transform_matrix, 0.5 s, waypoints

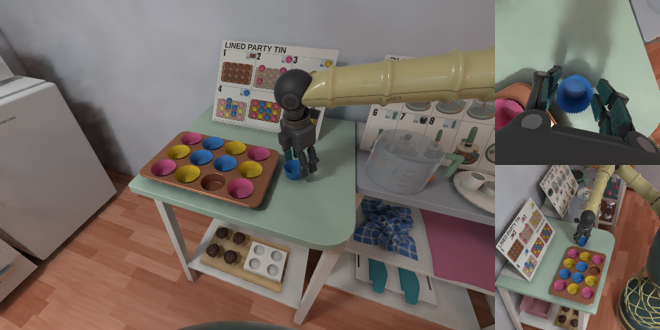R 640 -58 846, 14 -21 -97, -82 -57 0, 63. Head 9 41. Camera 133 13 1265, 74 12 -66, 16 -99 0
matrix: 0.555 -0.819 0.145 0.640 -0.792 -0.574 -0.207 -0.058 0.253 0.000 -0.967 0.846; gripper: 0.063
head: 0.163 0.720

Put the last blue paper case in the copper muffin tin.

matrix: 0.555 -0.819 0.149 0.640 -0.791 -0.574 -0.210 -0.058 0.258 -0.001 -0.966 0.856; gripper: 0.061
